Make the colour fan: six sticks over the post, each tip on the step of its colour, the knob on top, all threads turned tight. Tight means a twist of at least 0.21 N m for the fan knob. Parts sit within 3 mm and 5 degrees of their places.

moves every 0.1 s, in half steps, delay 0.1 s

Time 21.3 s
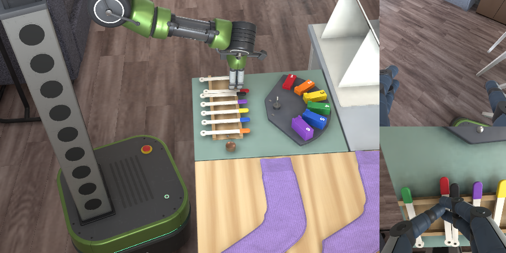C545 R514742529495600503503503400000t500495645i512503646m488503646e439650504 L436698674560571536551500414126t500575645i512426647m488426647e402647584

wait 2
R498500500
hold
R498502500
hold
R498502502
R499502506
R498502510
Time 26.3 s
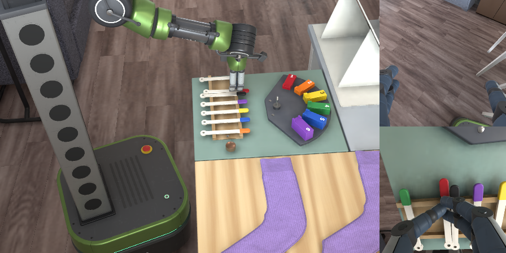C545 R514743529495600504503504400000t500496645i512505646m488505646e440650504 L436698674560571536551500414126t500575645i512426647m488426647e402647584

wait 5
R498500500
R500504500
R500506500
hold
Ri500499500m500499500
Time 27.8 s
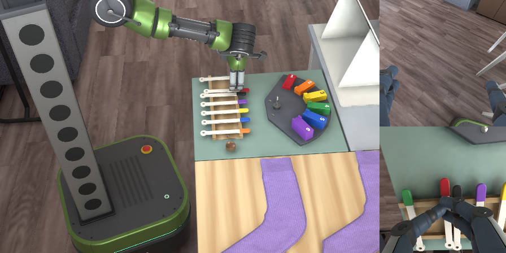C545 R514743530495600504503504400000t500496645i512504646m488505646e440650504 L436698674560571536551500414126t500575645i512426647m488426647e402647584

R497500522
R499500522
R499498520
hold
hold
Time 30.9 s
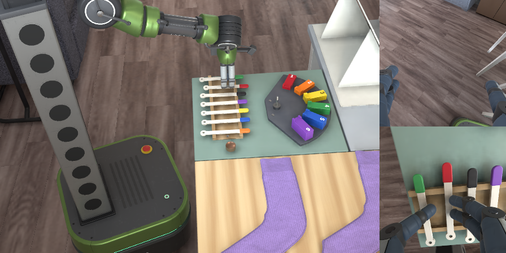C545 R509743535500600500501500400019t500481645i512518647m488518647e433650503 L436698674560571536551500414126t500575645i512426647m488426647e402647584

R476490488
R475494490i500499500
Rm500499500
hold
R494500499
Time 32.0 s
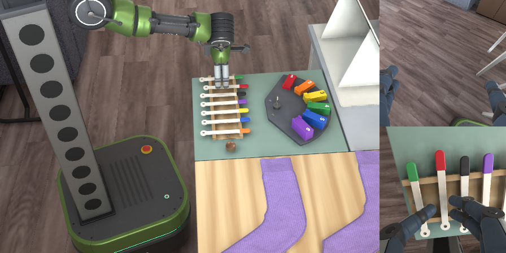C545 R504741533500600496501496400019t500481645i512517647m488517647e428649501 L436698674560571536551500414126t500575645i512426647m488426647e402647584

R497524495
R496520497
hold
hold
R500500500
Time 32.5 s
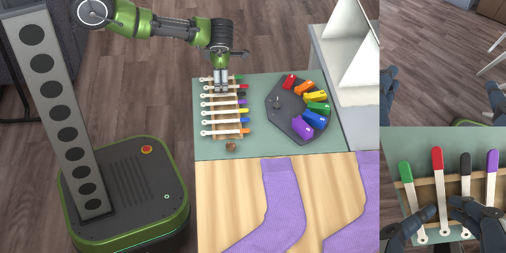C545 R504745533500600496500496400019t500481645i512517647m488517647e429649502 L436698674560571536551500414126t500575645i512426647m488426647e402647584

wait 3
Rt500504500i500496500m500496500
Rt500505500i500495500m500495500
Ri500495500m500495500
Rt500505500i500495500m500495500
Rt500502500i500494500m500494500
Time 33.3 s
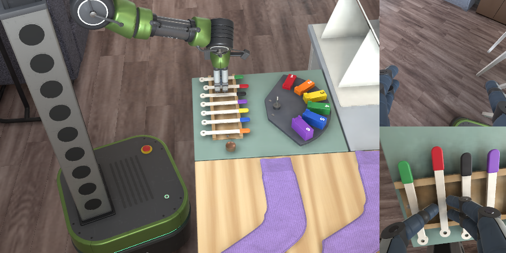C545 R504745533500600496500496400010t500485646i512513647m488513647e429649502 L436698674560571536551500414126t500575645i512426647m488426647e402647584

Rt500502499i500498499m500498499
Rt500508496i500494497m500494497
Rt500514493i500491495m500491495
Rt500515493i500489495m500489495
hold
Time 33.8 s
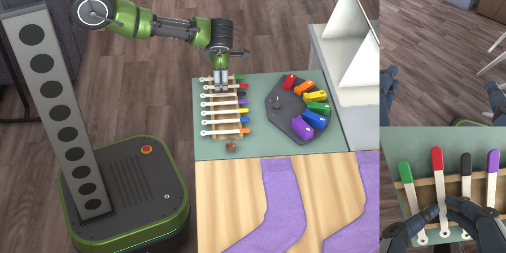C545 R504745533500600496500496400007t500487644i512511646m488511646e429649502 L436698674560571536551500414126t500575645i512426647m488426647e402647584

hold
R498476500500508500500
R501452496500516500500
R515432484500528500500
R533428469500538500500
R558446450500546500500
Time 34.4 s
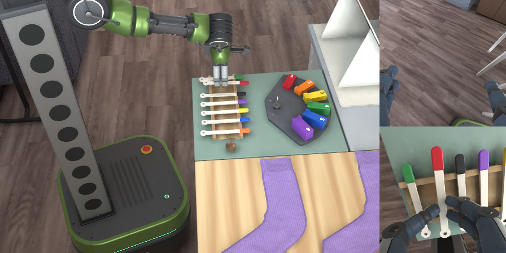C545 R504740532499600496493496400007t500488644i512511646m488511646e426649501 L436698674560571536551500414126t500575645i512426647m488426647e402647584

R575468437500550500500
R586488426500550500500
R589496423500550500500
R591498421500550500500
R589498421498552500500
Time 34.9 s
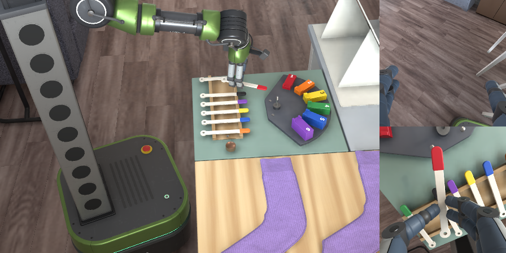C545 R519733521498600497461497408007t500488644i512511646m488511646e431649504 L436698674560571536551500414126t500575645i512426647m488426647e402647584

R591498421498552500500
R589498421498550498500
R589498421498550498500
R589498423500550498500
R586500426500548500500
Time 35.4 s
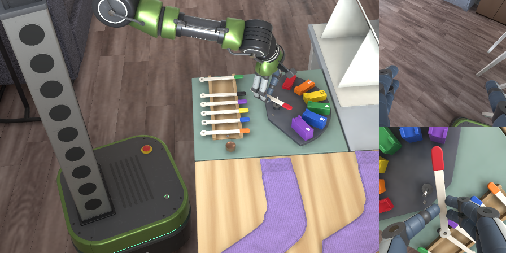C545 R537733505497600498431496428007t500488644i512511646m488511646e445650503 L436698674560571536551500414126t500575645i512426647m488426647e402647584

R577504433500544500500
R554514452498534500500
R529524472498522500500t500512495i500488495m500488495
R510522487498512498500
hold
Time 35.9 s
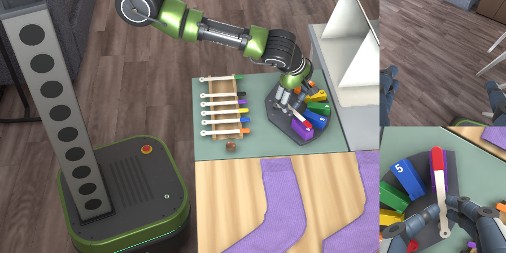C545 R551735493496600499414496449007t500488644i512511646m488511646e459648500 L436698674560571536551500414126t500575645i512426647m488426647e402647584

hold
hold
R500502498500500500500
hold
hold
hold
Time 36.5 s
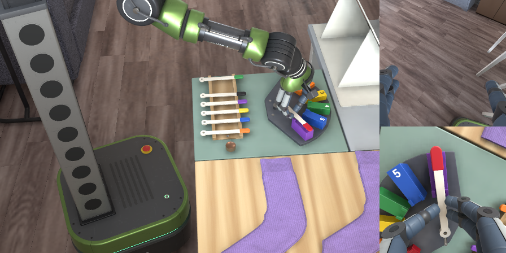C545 R551737493496600499412496452007t500487644i512511646m488511646e460647500 L436698674560571536551500414126t500575645i512426647m488426647e402647584

Rt500506498i500494498m500494498
Rt500501500i500499500m500499500
Rt500499500i500502500m500502500
R498498498t500498500i500503500m500503500
R498488498t500497499i500504500m500504499
R498474498t500495500i500507501m500506500
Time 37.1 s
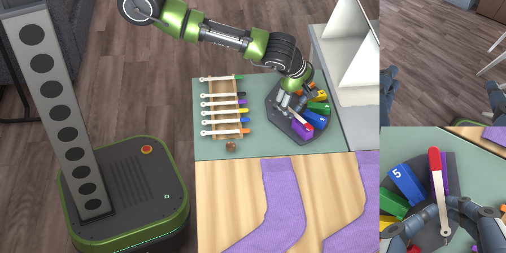C545 R552737493496600499412496452010t500485645i512512646m488513647e460647500 L436698674560571536551500414126t500575645i512426647m488426647e402647584

R498460498t500495500i500508501
R496456499t500497501i500505501
R498464502i500502500
hold
hold
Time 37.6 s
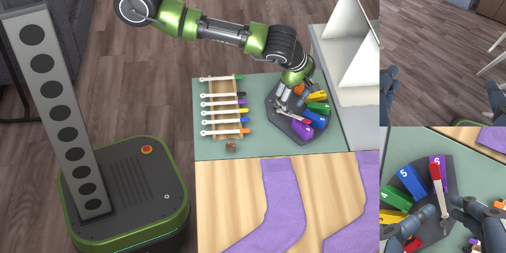C545 R552731492497600499412497452022t500480645i512519647m488519647e457648500 L436698674560571536551500414126t500575645i512426647m488426647e402647584

hold
hold
hold
R487502516487498494500t500502500i500499500m500498500
R479506531476494486500t500506498i500496499m500495499
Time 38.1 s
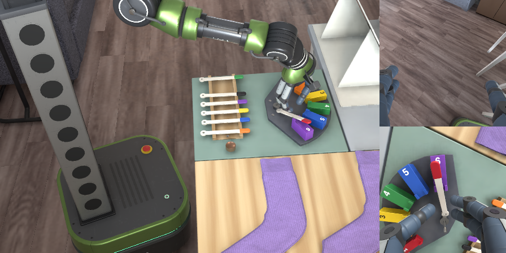C545 R552730493497600499412496452022t500480645i512519647m488519647e457648500 L436698674560571536551500414126t500575645i512426647m488426647e402647584

R473520542465492480500t500502499i500498499m500498499
R476530539461492478500t500499500i500499500m500500501
R482544525459492477500m500502501
R492550511463490478500
R498552500474492484500
